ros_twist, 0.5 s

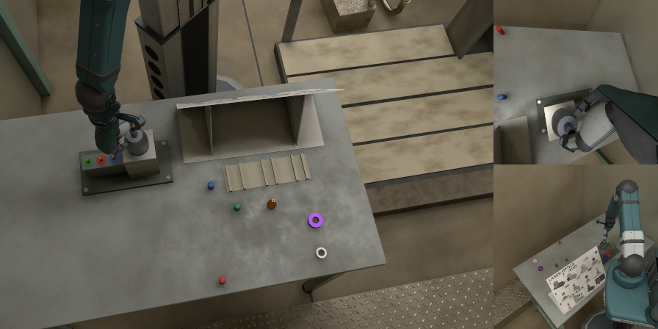R 176 -445 205, 2 59 -81, -2 -81 -59, 29, tips 14 16 124, 14 75 125, 7 44 64. Base. Camera 648 -678 1296, -18 32 -93, 75 65 8

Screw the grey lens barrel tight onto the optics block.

twist: {linear: {x: -0.019, y: 0.014, z: 0.000}, angular: {x: 0.00, y: 0.01, z: -2.11}}
gripper: {position: 0.013}
thumb: {thumb_x: 0.000, thumb_y: 0.000, thumb_z: 0.000}
index: {index_x: 0.000, index_y: 0.000, index_z: 0.000}
middle: {middle_x: 0.000, middle_y: 0.000, middle_z: 0.000}
cmd_vel: {linear: {x: 0.000, y: 0.000}, angular: {z: 0.000}}
